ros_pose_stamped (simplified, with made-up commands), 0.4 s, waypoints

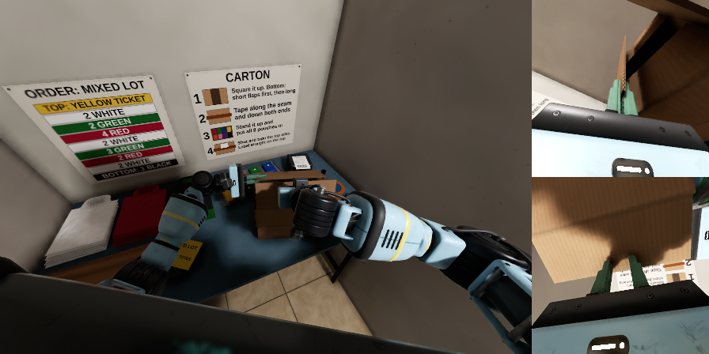R 485 -13 269, 83 17 -54, -20 98 -1, 30. L 575 96 218, 40 -91 -9, -39 -8 -92, 2. Base. Head 9 41. Camera 94 12 650, 74 11 -66, 15 -99 0
right_pose: {position: {x: 0.4852, y: -0.0125, z: 0.2689}, orientation: {x: -0.092, y: 0.872, z: 0.046, w: 0.479}}
right_gripper: {position: 0.0301}
left_pose: {position: {x: 0.5752, y: 0.0957, z: 0.2183}, orientation: {x: -0.294, y: 0.677, z: -0.674, w: 0.004}}
left_gripper: {position: 0.0025}
base: {forward: 0.0000, left: 0.0000, turn_left: 0.000}
head: {pan: 0.149, tilt: 0.721}

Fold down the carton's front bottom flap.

right_pose: {position: {x: 0.5456, y: -0.0010, z: 0.2476}, orientation: {x: -0.086, y: 0.809, z: 0.058, w: 0.579}}
left_pose: {position: {x: 0.5714, y: 0.0941, z: 0.2103}, orientation: {x: -0.274, y: 0.684, z: -0.676, w: 0.021}}
left_gripper: {position: 0.0000}
head: {pan: 0.152, tilt: 0.723}
